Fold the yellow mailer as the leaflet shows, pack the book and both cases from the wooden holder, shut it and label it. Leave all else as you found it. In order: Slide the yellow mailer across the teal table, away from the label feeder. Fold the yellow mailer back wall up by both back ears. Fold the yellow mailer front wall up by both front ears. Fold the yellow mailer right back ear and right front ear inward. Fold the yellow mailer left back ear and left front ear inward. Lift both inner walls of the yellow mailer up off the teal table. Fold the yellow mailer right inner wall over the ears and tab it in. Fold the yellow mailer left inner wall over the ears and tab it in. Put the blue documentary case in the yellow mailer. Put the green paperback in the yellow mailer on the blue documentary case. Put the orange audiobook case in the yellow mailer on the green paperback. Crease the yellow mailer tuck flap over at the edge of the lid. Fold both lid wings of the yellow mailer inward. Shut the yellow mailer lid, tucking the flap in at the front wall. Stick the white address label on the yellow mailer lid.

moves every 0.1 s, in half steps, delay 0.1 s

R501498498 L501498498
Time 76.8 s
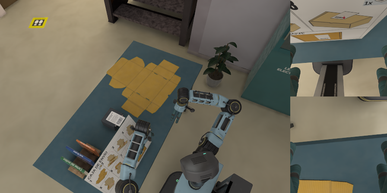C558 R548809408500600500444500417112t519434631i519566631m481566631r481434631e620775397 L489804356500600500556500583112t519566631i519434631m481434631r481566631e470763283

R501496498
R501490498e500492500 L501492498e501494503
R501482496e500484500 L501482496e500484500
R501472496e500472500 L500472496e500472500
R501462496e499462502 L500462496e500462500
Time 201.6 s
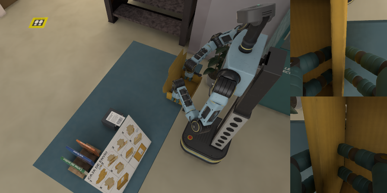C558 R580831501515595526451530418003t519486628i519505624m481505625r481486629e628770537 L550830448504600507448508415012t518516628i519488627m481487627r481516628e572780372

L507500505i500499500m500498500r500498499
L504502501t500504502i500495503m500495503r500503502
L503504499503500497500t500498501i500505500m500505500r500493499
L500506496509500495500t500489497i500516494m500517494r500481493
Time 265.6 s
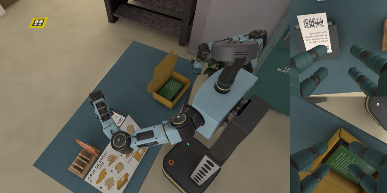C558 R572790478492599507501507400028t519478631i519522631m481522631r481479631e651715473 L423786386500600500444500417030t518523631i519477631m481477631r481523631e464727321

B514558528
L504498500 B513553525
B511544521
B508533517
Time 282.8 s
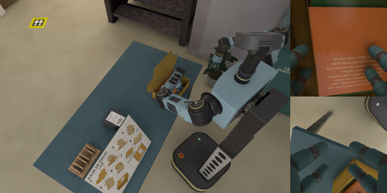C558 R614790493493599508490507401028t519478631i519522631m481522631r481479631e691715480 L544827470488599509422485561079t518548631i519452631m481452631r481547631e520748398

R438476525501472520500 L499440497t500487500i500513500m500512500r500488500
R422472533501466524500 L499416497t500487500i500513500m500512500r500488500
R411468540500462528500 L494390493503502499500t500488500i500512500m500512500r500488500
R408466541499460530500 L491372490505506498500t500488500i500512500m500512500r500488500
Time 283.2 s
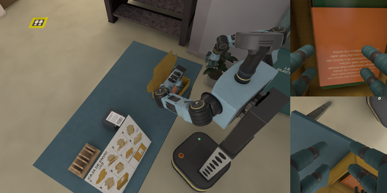C558 R604787497482598506504506400028t519478631i519522631m481522631r481479631e687717483 L544817469488599510422485561056t518535631i519463631m481462631r481537631e516743397

R406466540501458530500 L483362483509508495500t500488500i500512500m500512500r500488500
R406464540501458530500 L479358478513512494500t500495500i500510500m500511500r500490500
R404466539501458530500 L474360472515514495500t500496500i500505500m500505500r500495500
R406466542501458530500 L473360472517514494500
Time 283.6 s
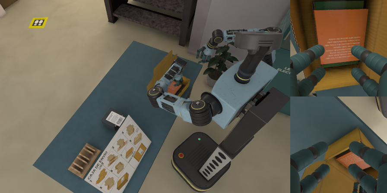C558 R589781504466594498526508404028t519478631i519522631m481522631r481479631e680721487 L541795467491598516425483564032t518524631i519476631m481475631r481525631e505736392

R406466542501458530500 L473360472517514494500t500493499i500508498m500509498r500491498
R408466541501460530500 L470360473516514493500t500497499i500505499m500506499r500494499
R417470535500464528500 L468364478516516493500t500501500i500500501m500501500r500499500
R432476529501470524500 L462370482516516493500i500497501r500503501
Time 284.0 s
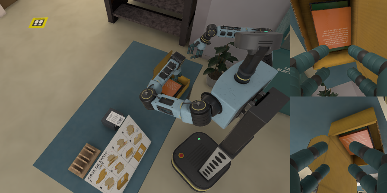C558 R573776511453587488546513412028t519478631i519522631m481522631r481479631e670725491 L537773464496596526430479568022t518519630i519481630m481481630r481519630e497728384

R457484517 L455378495517514494500
R477490508 L444386505517514494500
L430402524517514494500
L417418540517514494500m500499500
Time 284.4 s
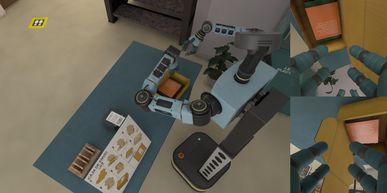C558 R566774514447583483554517417028t519478631i519522631m481522631r481479631e665727492 L531756463501594534434475571028t518522631i519478631m481479631r481522631e494723380

L417436546517514494500
R501500498500500500500 L424452545515510495500
L449472529
hold
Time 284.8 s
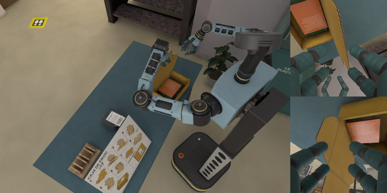C558 R566773514447583483554518417028t519478631i519522631m481522631r481479631e665727492 L517743471508590543439470573028t518522631i519478631m481478631r481522631e492719378

R501498496 L492494503504502501500
hold
hold
L501500496500500500500
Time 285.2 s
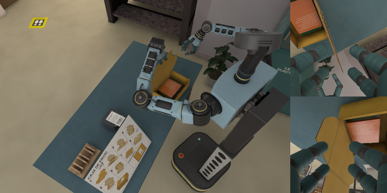C558 R566773514447583483554518417028t519478631i519522631m481522631r481479631e665727492 L515742473508589544440469573028t518522631i519478631m481478631r481522631e492719378

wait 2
R500498496
hold
L499498497
R499498497
hold
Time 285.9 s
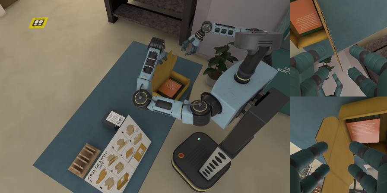C558 R566773514447583483554518417028t519478631i519522631m481522631r481479631e665727492 L515742472508589544440469574028t518522631i519478631m481478631r481522631e492719378

hold
hold
B500496504
B500486514
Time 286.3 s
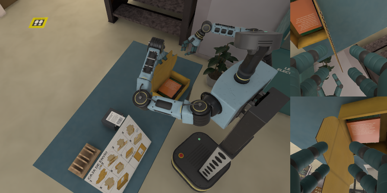C558 R566773514447583483554518417028t519478631i519522631m481522631r481479631e665727492 L515742473508589544440469574028t518522631i519478631m481478631r481522631e492719378

B501472528
B501459541
B502451548
B502450549
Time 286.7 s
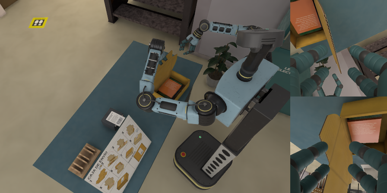C558 R562773517449583479561518423028t519478631i519522631m481522631r481479631e664727507 L515742471504589545433469568028t518522631i519478631m481478631r481522631e504719376

B502455544
B501466534
B501481519
hold
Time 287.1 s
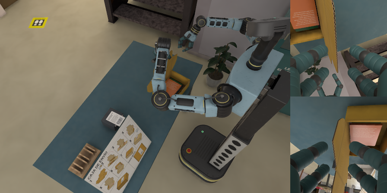C558 R561774524451583473569518429028t519478631i519522631m481522631r481479631e661727520 L519742473499590544427469560028t518522631i519478631m481478631r481522631e515719375

hold
hold
hold
hold
